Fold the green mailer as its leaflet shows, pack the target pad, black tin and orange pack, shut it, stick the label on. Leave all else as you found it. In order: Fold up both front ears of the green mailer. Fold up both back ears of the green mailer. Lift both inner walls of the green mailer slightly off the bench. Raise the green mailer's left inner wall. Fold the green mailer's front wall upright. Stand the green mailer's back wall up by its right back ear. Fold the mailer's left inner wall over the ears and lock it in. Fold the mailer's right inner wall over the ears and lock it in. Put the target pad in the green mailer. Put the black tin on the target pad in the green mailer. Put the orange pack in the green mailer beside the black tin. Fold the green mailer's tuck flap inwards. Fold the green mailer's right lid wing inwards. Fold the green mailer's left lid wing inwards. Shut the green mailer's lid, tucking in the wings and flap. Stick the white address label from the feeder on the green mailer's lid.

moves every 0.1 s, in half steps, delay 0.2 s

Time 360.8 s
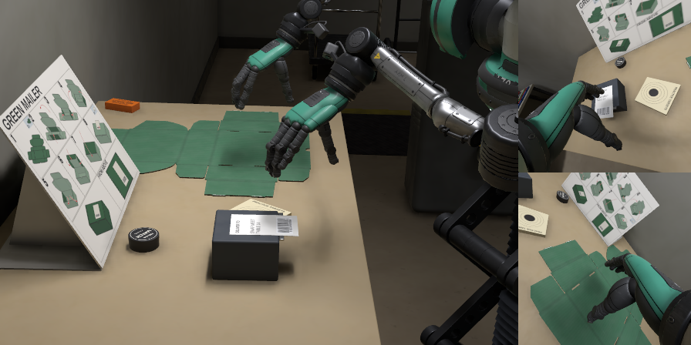C522 R504628664500600501406500466096t515488623i521606624m504606625r487607622l472604602e584521688 L518625564500600500594500535096t515512623i521394624m504394625r487393622l472396602e586593501

hold
R506498497497492505500 L494508481
R514496489494482509500 L484524450
R521492482491474514500 L478534431
R520488478489472514500 L475536425
R515484471488470511500 L481526445
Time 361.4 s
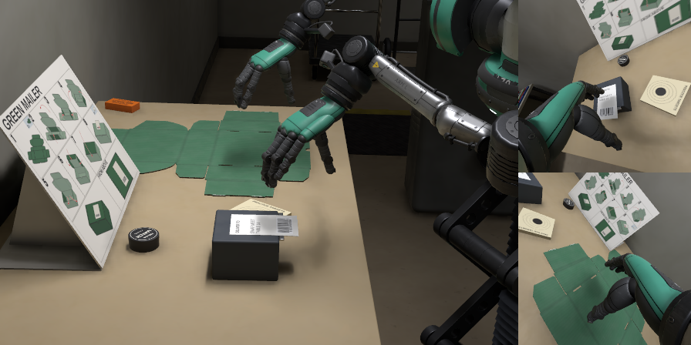C522 R506627662493600496411492455096t515488623i521606624m504606625r487607622l472604602e591528697 L515629555500600500594500535096t515512623i521394624m504394625r487393622l472396602e590595496

R510480467489468508500 L491512475
R502476461489468508500
R495472452489468506500
R488468441493468504500
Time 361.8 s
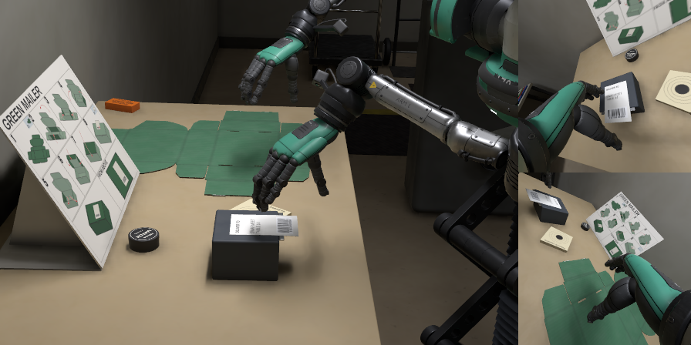C522 R508623655488598486425481437096t515488623i521606624m504606625r487607622l472604602e599542708 L513633547500600500594500535096t515512623i521394624m504394625r487393622l472396602e593596493

R485464432494468503500
R483464422497468505500
R481462416501468504500
R486464419505470503500
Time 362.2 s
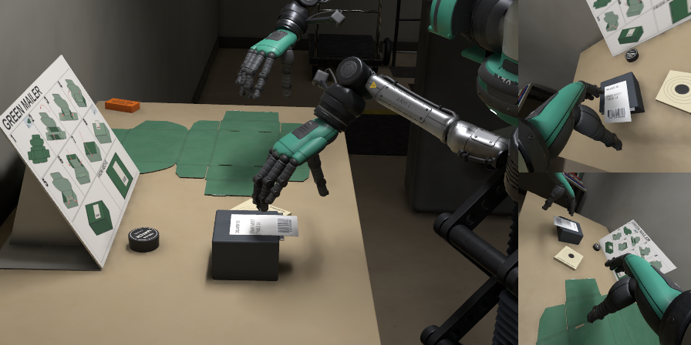C522 R505616640489597479443477421096t515488623i521606624m504606625r487607622l472604602e591550710 L513633547500600500594500535096t515512623i521394624m504394625r487393622l472396602e593596493

R490468431507476503500
R493476456505486503500
R498488482500494502500
hold
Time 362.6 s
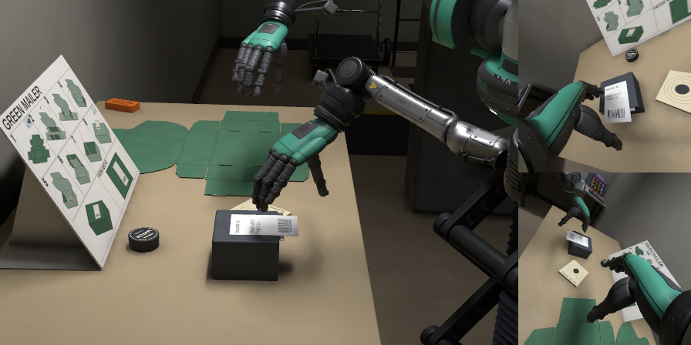C522 R503610626492598482458480411096t515488623i521606624m504606625r487607622l472604602e580559709 L513633547500600500594500535096t515512623i521394624m504394625r487393622l472396602e593596493

R500498500
hold
hold
B500498499
B500492495
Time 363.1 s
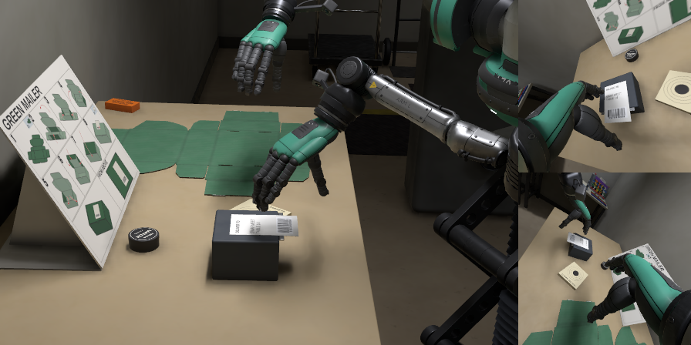C522 R503609625491598481459479411096t515488623i521606624m504606625r487607622l472604602e579560709 L513633547500600500594500535096t515512623i521394624m504394625r487393622l472396602e593596493

B500485490
B500477486
B499469482
B499463478
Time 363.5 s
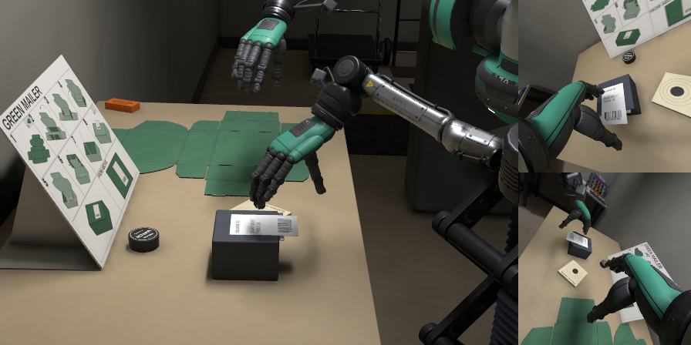C522 R502609631491598482457479412096t515488623i521606624m504606625r487607622l472604602e580560716 L510633553500600500594500534096t515512623i521394624m504394625r487393622l472396602e589596500

L501498504 B499458474
B499453471
B498448468
B498445466
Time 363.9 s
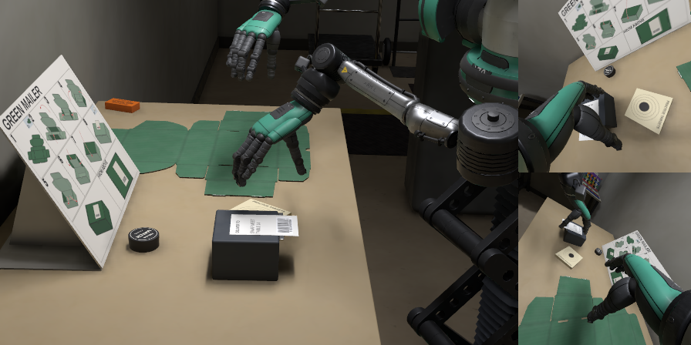C522 R500609657490598482451479415096t515488623i521606624m504606625r487607622l472604602e584560737 L503633579500600500596500527096t515512623i521394624m504394625r487393622l472396602e576596521

B498443465
B498443465
B498443465
B498444465
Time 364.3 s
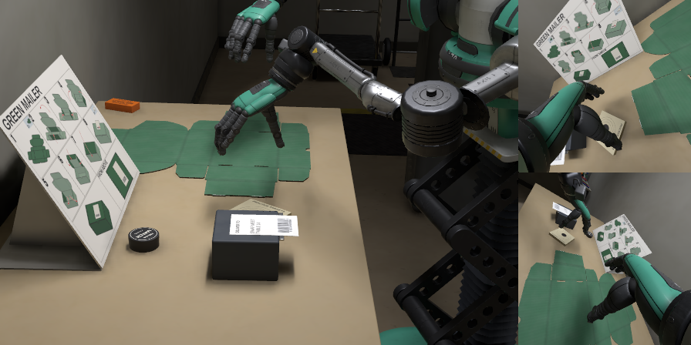C522 R500609695488598483443479421096t515488623i521606624m504606625r487607622l472604602e592560766 L494633617500600500599500517096t515512623i521394624m504394625r487393622l472396602e561596552

B498445466
B498448468
B499453471
B499458474
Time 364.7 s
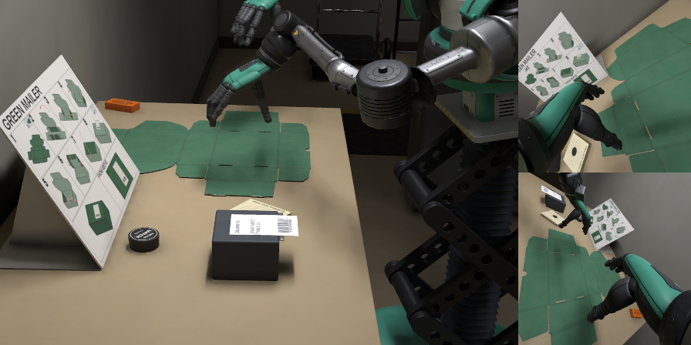C522 R504609733486598484435479427096t515488623i521606624m504606625r487607622l472604602e603560793 L490633655500600500600500506096t515512623i521394624m504394625r487393622l472396602e550596583

B499464478
B499470482
B500477486
B500484490
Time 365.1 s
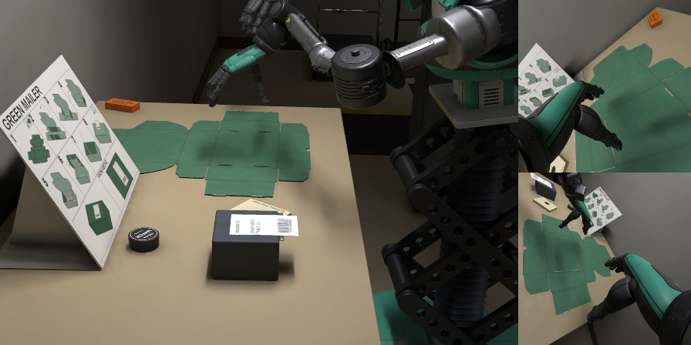C522 R509609759485598485429479432096t515488623i521606624m504606625r487607622l472604602e612560810 L490633683500600499600500499096t515512623i521394624m504394625r487393622l472396602e544596605

B500492495
hold
hold
hold
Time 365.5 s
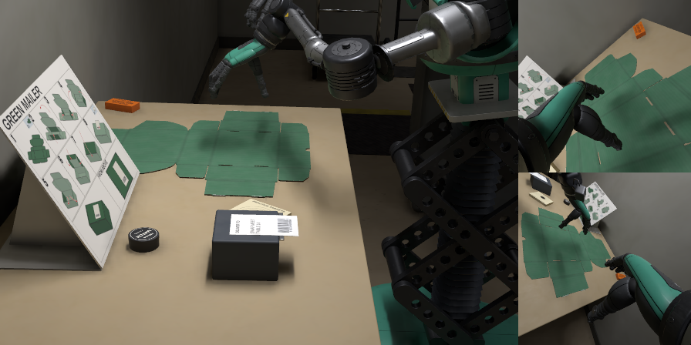C522 R511609768485598485428479434096t515488623i521606624m504606625r487607622l472604602e615560815 L490633693500600499600500496096t515512623i521394624m504394625r487393622l472396602e543596611

hold
hold
hold
hold
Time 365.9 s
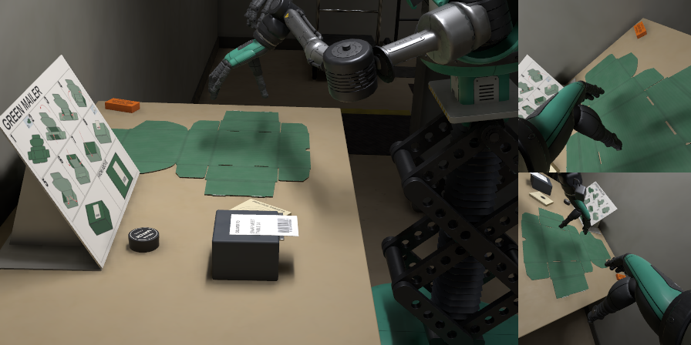C522 R511609767485598486428479434096t515488623i521606624m504606625r487607622l472604602e614560815 L490633692500600500600500496096t515512623i521394624m504394625r487393622l472396602e543596611

hold
hold
R500498498
R496498493497498505500
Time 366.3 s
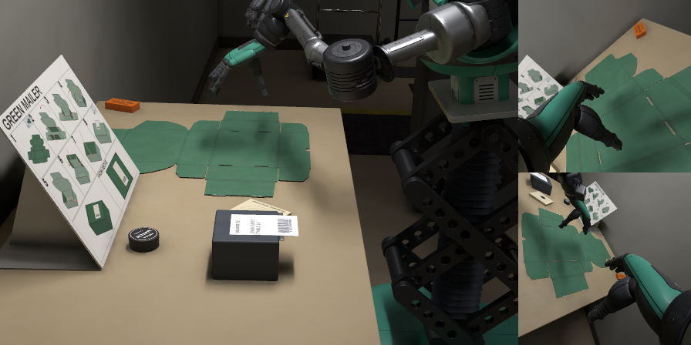C522 R511609767485598486428479434096t515488623i521606624m504606625r487607622l472604602e614560815 L490633692500600500600500496096t515512623i521394624m504394625r487393622l472396602e543596611

R495498485494494509500e498504500
R490494480492492514500e496506501
R487492476491492518500e496506501
R484490472490494522500e500510502
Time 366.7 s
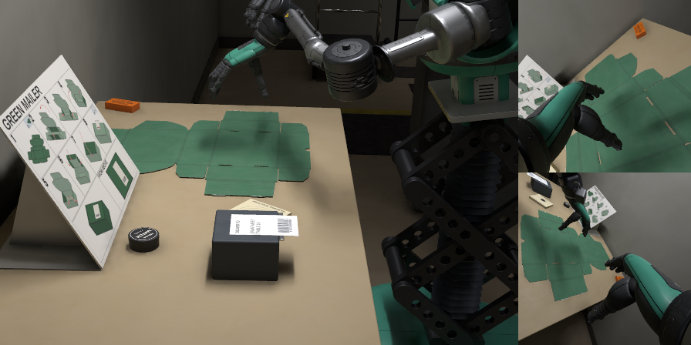C522 R510609765481597483431474433096t515488623i521606624m504606625r487607622l472604602e614561815 L490633692500600500600500496096t515512623i521394624m504394625r487393622l472396602e543596611

R480488471489496527500e500510502
R476486472487498529500e498512502
R471486475490502531500e496514503
R468488482492506532500e494522503
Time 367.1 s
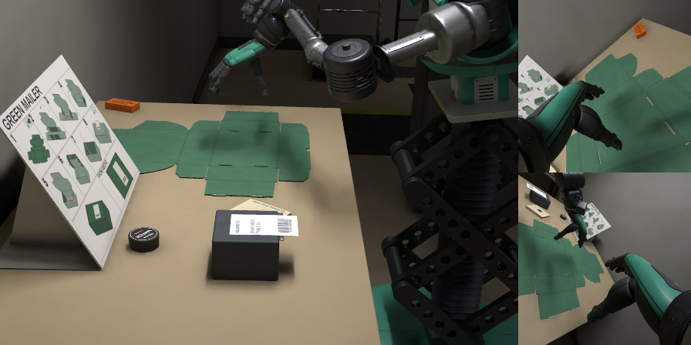C522 R506606759465590474440457432096t515488623i521606624m504606625r487607622l472604602e614563815 L490633692500600500600500496096t515512623i521394624m504394625r487393622l472396602e543596611

R467494490494512532500e496522503
R466500503498518529500e494518501
R468514512503524524500e494522501 Le500504500
R470524522510530518500
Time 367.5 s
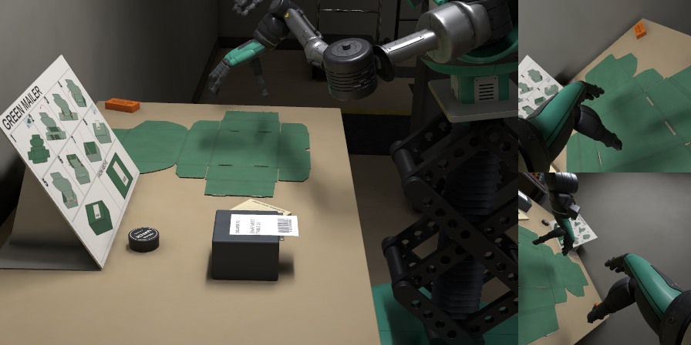C522 R499604755446579472448442438096t515488623i521606624m504606625r487607622l472604602e613566816 L490633692500600500600500496096t515512623i521394624m504394625r487393622l472396602e543596611

R479542529516532509500
R488556535522532498500e496524499
R499570535526530487500
R510578533528526478500
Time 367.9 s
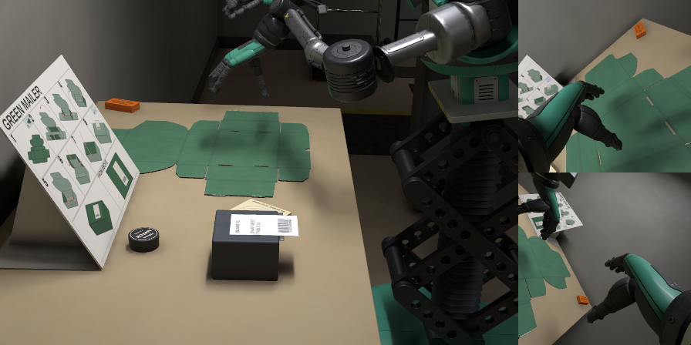C522 R492609761432572489444438445096t515488623i521606624m504606625r487607622l472604602e612571816 L490633692500600500600500496096t515512623i521394624m504394625r487393622l472396602e543596611

R519578525525522473500
R522572510520514468500
R525564493515504462500
R530554476508492460500e483564487
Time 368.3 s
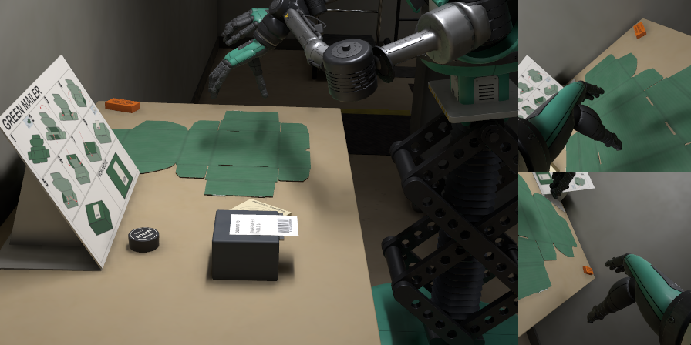C522 R494628769446582519423461449096t515488623i521606624m504606625r487607622l472604602e610582815 L490633692500600500600500496096t515512623i521394624m504394625r487393622l472396602e543596611

R534544457500482459500e482570483
R541536441494472460500e482568479
R544522432491464465500e481562477
R547510428488456472500e483556475
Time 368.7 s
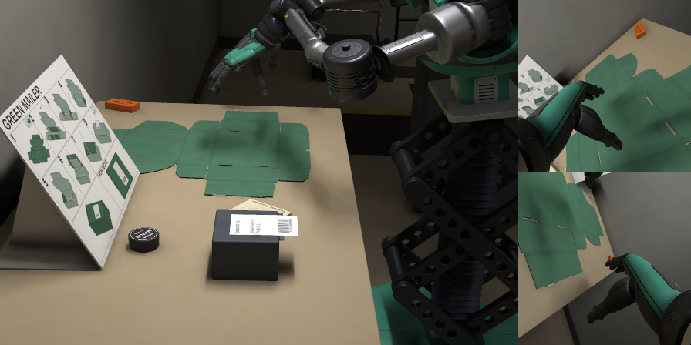C522 R502640762471594519420487442096t515488623i521606624m504606625r487607622l472604602e606596812 L490633692500600500600500496096t515512623i521394624m504394625r487393622l472396602e543596611

R549500427485452476500e483552475
R548492432484452481500e483546475
R543486439483454487500e485540476
R537482448482458493500e488532478
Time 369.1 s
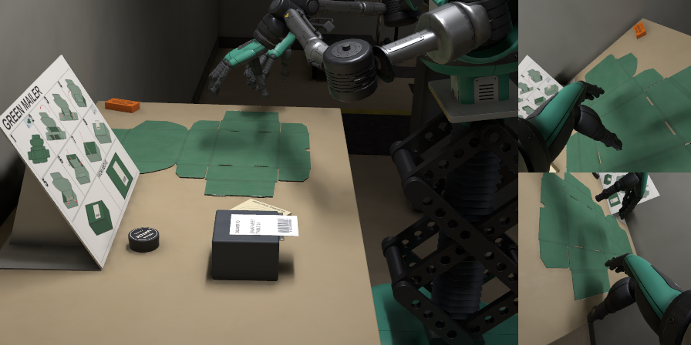C522 R513642746488599504441496419096t515488623i521606624m504606625r487607622l472604602e602608806 L490633692500600500600500496096t515512623i521394624m504394625r487393622l472396602e543596611

R532482457483464495500e490528482
R528482466485470497500e491522483
R522486475487476498500e493516487
R513490485492484500500e495510493
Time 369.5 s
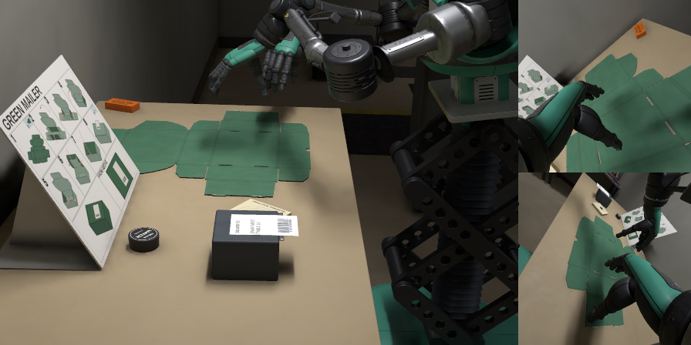C522 R522639734495599489468487406096t515488623i521606624m504606625r487607622l472604602e600614802 L490633692500600500600500496096t515512623i521394624m504394625r487393622l472396602e543596611

R505494493e497504496
hold
R500498500500500500500
hold
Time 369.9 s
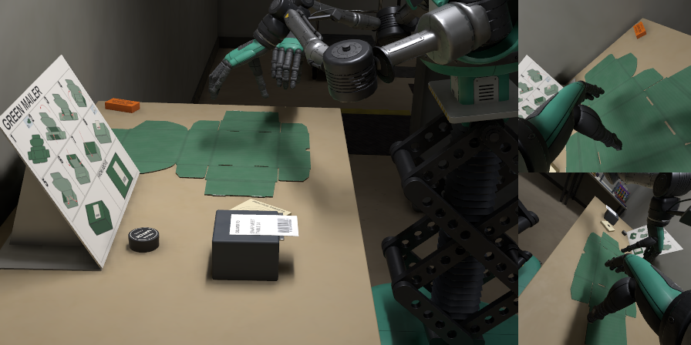C522 R524637731496598483477483404096t515488623i521606624m504606625r487607622l472604602e599615801 L490632692500600500600500496096t515512623i521394624m504394625r487393622l472396602e543596611

R500500500
Lm500501500
Li498500500m500512501r500507501l500501501
Li496500500m500543488r500533498l502518507
Li495500500m501557464r502561474l505549500
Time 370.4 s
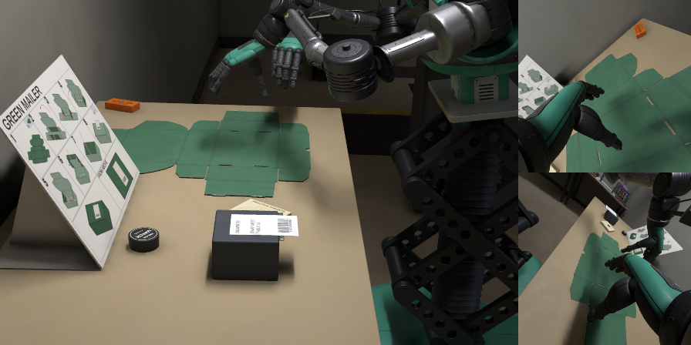C522 R524637731496599483477483404096t515488623i521606624m504606625r487607622l472604602e599615801 L490633692500600500600500496096t515512623i521394624m504395625r487393622l472396602e543596611

Lm502542455r502553453l507562474
Li498500500m502518467r504528453l505542452
Lr502506474l503514463
Lm500502493r500501492l500498483
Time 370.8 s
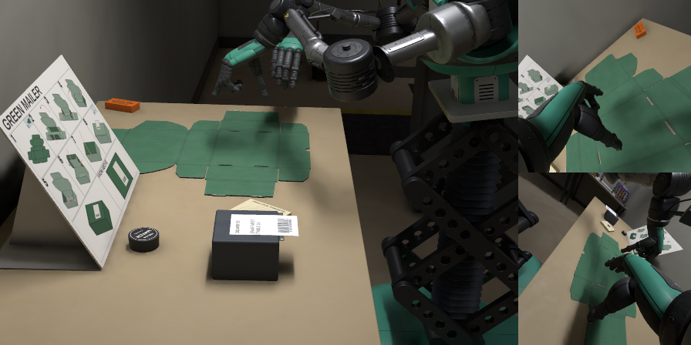C522 R524637731496599483477483404096t515488623i521606624m504606625r487607622l472604602e599615801 L490633692500600500600500496072t515512623i516396624m506455582r490459578l478462579e543596611

Lm500500496r500500495l500499494
Rm500499500
Ri498500500m500488501r500494501l500499501
Ri496500500m500457488r500467498l502482507
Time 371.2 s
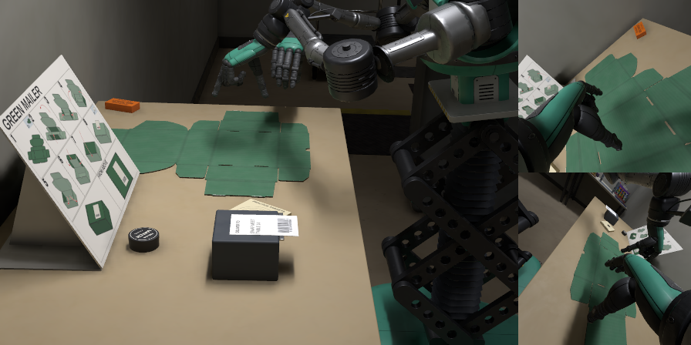C522 R524637731496599483477483404096t515488623i521606624m504606625r487607622l472604602e599615801 L490633692500600500600500496072t515512623i515394624m506457575r490460567l478461560e543596611

Ri495500500m501443464r502439474l505451500
Rm502458455r502446453l507438474
Ri498500500m502482467r504472453l505458452
Rm501496487r501494475l503486463
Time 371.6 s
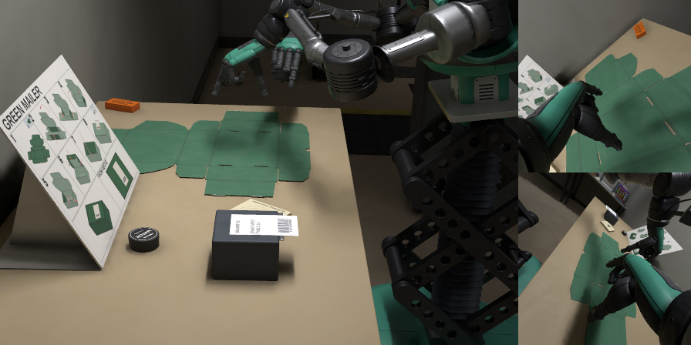C522 R524637731496599483477483404076t515488623i517605624m505552601r487554607l474565607e599615801 L490633692500600500600500496072t515512623i515394624m506456575r490460566l478462560e543596611

Rm500498493l500502483
Rm500500495r500500498l500501495
R500502500t500505501i500495501r500501495l501501496 L503500493500506500500t500495501i500504501
R500510498t500510502i500490502m500500499 L508504478502522500500t500490502i500510502
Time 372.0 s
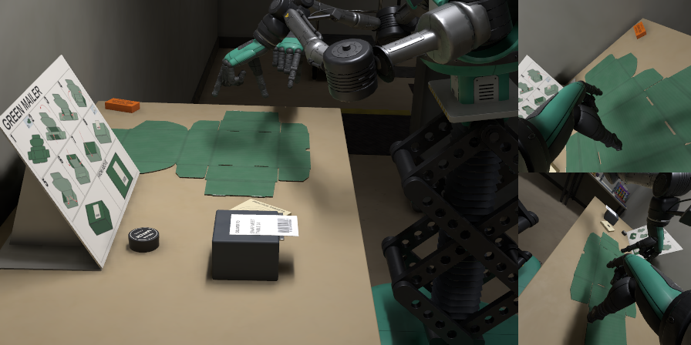C522 R524637731496599483477483404072t515488623i515606624m506543575r490540570l478539562e599615801 L490633692500600500600500496072t515512623i515394624m506456575r490460566l478462560e543596611

R499516496t500512501i500489501 L513506465504532501500t500488501i500512501
R499518496t500511499i500487495 L516506456504536501500t500489499i500513495
R499520496t500510494i500489491 L518508456504538501500t500490494i500511491
R500524498t499511487i500488484 L518510458507538503500t499489488i500512484
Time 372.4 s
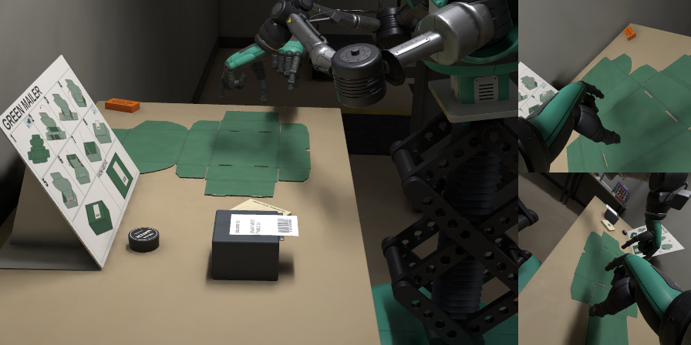C522 R524640730496599483477483404051t515501624i515591625m506544574r490540566l479539559e599616800 L493634685500600502597501476051t515499624i515410624m506456575r490460566l478462560e548597599

R498526498t501511484i501490487 L518512458507538503500t501489484i501510487
R497528496t500505491i500497493 L520512455505538503500t500495491i500503493
R497528496t500505494i500498498 L519514453505538503500t500495494i500502498
R499526496t500506497i500496498m500500499r500500499 L521518453505538503500t500495498i501504499m500500499r500499499l501499499e545482448
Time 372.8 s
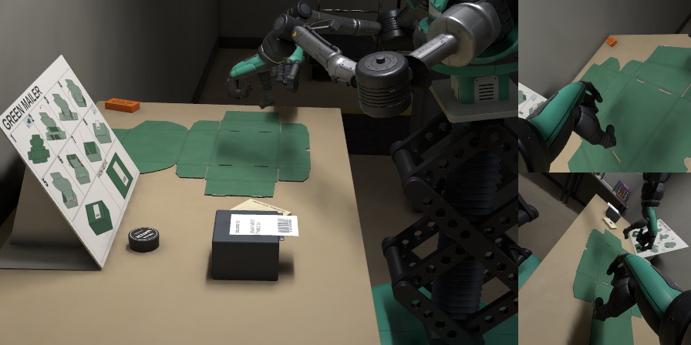C522 R523646730496599483477483404031t516514609i516577608m506543574r490540566l479539559e600618799 L497636676498600506586504449031t516486610i516423608m506456575r490460566l478462560e558596585

R497524496t500501498i500500499m501500500r500499500 L523520451505538503500t500500499i500500499r500499500l501499500
R498522498t500500499i500501500m500500501r500500501 L525522450505538503500t500500499i500502499
R500520498i500501501m500500501r500500501 L526524448503538504500t501493498i501508498m500500498r500500498l500500499
R499518496 L528526446503538504500t500500499i500500501m500500501r500501500l500501500
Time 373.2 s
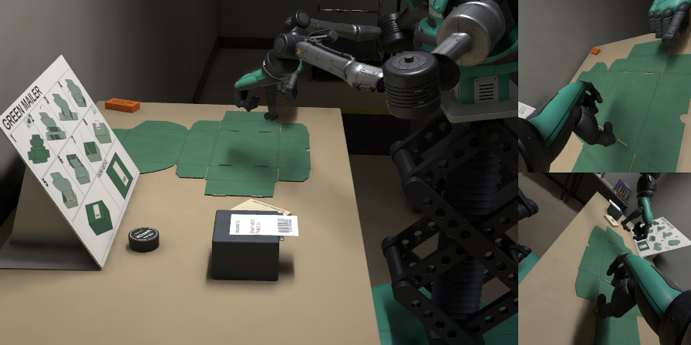C522 R523651729496599483477483404027t516517607i516576607m506543574r490540566l479539559e601619798 L502641666498600510567509427028t516483608i516424607m506456574r490459566l479461559e568592575

R500514498 L530528443505538503500t500501500m500500501
L532530443505540505500t500503500i499495501r500500501l500500501
R500500500r500500499 L534530442503540506500
L536532442503538506500
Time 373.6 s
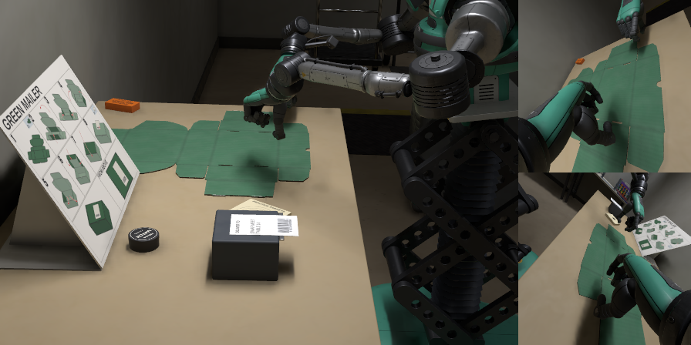C522 R523654729496599483477483404027t516518606i516576608m506543575r490540567l479539559e601620797 L508647654498599513543513411026t516482607i516425608m506456574r490460566l479461559e578590568

L536532444503536506500
L535528448503534506500
L527522460503528504500
L513510481
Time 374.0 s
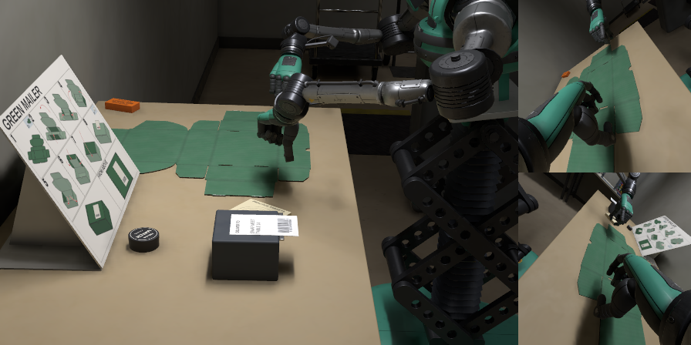C522 R523654729496599483477483404027t516518606i516576608m506543575r490540566l479539559e601620797 L516653642497599516518517403027t516482606i516424608m506456574r490460566l479461560e585589565

hold
hold
hold
L500500500e504512501
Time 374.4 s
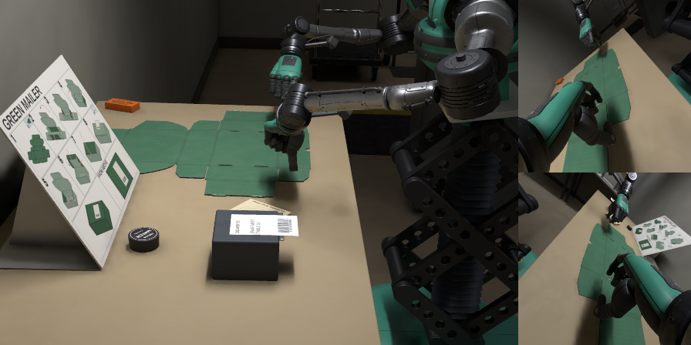C522 R523654729496599483477483404027t516518606i516576608m506543575r490540566l479539559e601620797 L518655639498598517511517402027t516482606i516424608m506456574r490460566l479461560e586589564

Le509524502
Le511530504
Le511532506
Le512534508
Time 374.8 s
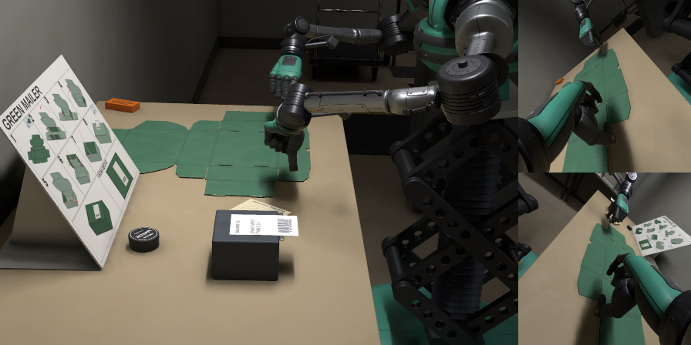C522 R523654729496599483477483404027t516518606i516576608m506543575r490540566l479539559e601620797 L518655639498599517511517402027t516482606i516424608m506456574r490460566l479461560e587591565

Le512538510
Le513542512
Le513546516
Le514552522
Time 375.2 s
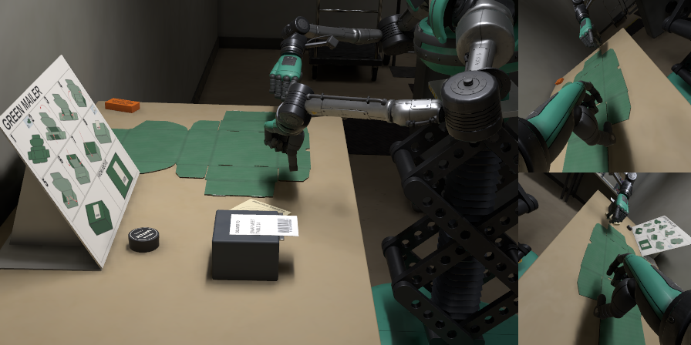C522 R523654729496599483477483404027t516518606i516576608m506543575r490540566l479539559e601621797 L518655639498599517511517402027t516482606i516424608m506456574r490460566l479461560e590601567

Le516556528
Le514560532
R500500500 Le512554532
L500500500
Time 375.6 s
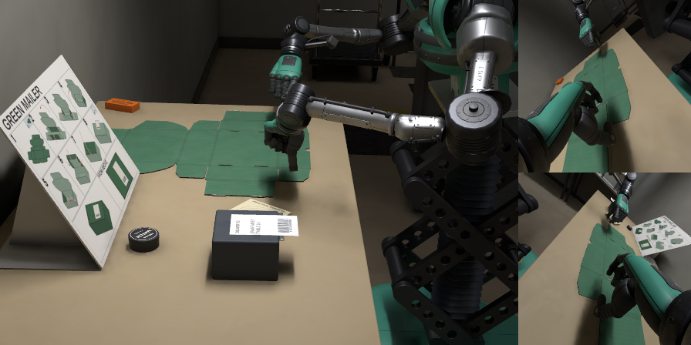C522 R523654729496599483477483404027t516518606i516576608m506543575r490540566l479539559e601620797 L518655639498598517511517402027t516482606i516424608m506456574r490460566l479461560e594613573

hold
hold
R502522498 L500522502
R501542496 L501544504
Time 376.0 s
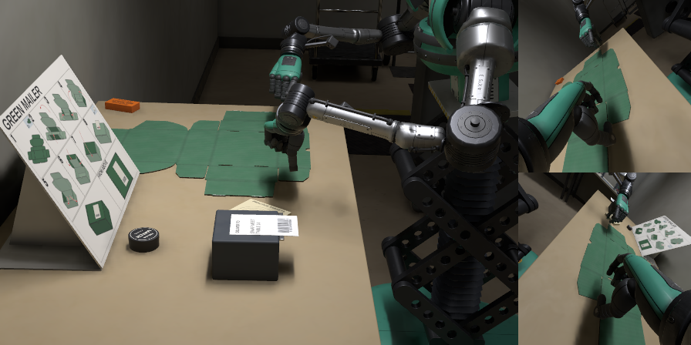C522 R522654729496599483477483404027t516518606i516576608m506543575r490540566l479539559e601620797 L518655639498599517511517402027t516482606i516424608m506456574r490460566l479461560e594617575

R499546496 L501546504
R500538498 L500536502
R502530498 L500528502
R502522498 L500522502
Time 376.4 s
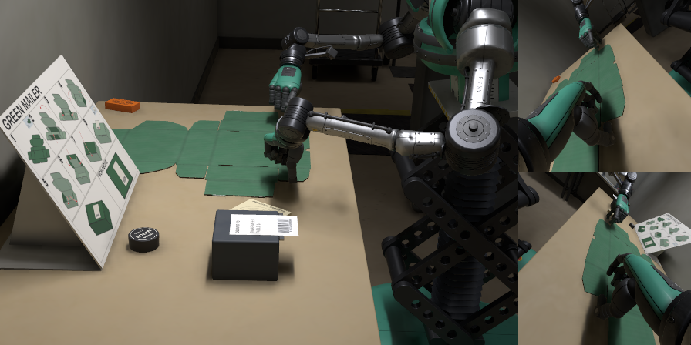C522 R523663728497599483477483404027t516518606i516576608m506543575r490540566l479539559e602623795 L518664640498599517511517402027t516482606i516424608m506456574r490460566l479461560e595620577

R501512494 L501514506
R498504488 L503514514
R497502482498500500500t501500500 L502512520
R497500482 L502510520
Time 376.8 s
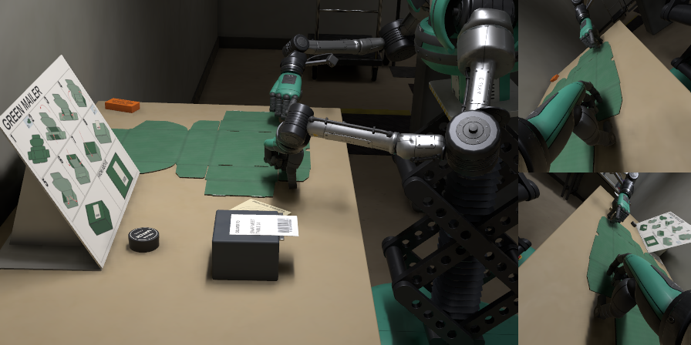C522 R523666727496599484477483404027t516518606i516576608m506543575r490540566l479539559e602624794 L518665641497599516511516402026t515482606i516424608m506456574r490460566l479461560e595620578

R498498490 L503508514
R498494492 L502504512
R499486494t501502500 L502494510
R501474494t501503499 L502482510t501498500
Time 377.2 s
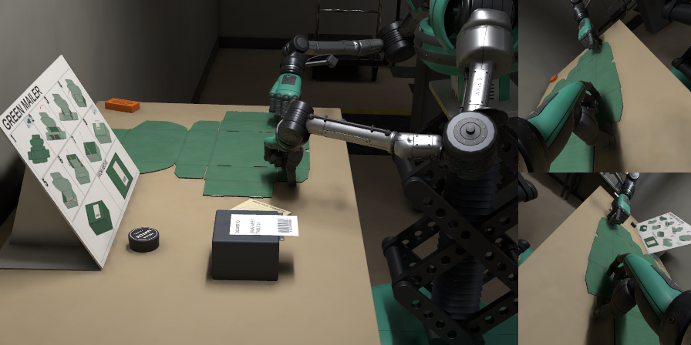C522 R522665725496599483477483404029t516516607i516576608m506543575r490540566l479539559e601625793 L518665643497599515511516402029t515484607i516424608m506456574r490460566l479461560e594621578

R500466490t501504499 L502470512t501497499
R501464485t500505498 L503464516t501496499
R502460477 L505460524t501495498
R500456467 L505456534
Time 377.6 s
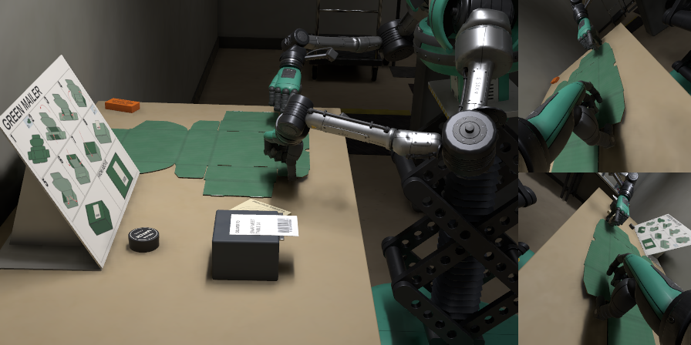C522 R522659724496598483477483404029t516515608i516576608m506543575r490540566l479539559e600623794 L518660644498599516511516402030t516485608i516424608m506456574r490460566l479461560e594620577

R500460459t501505498 L505458544t502494497
R499468453 L504466552t502494498
R498476447t501503499 L505478558t501495498
R497484445 L506488560t501497499
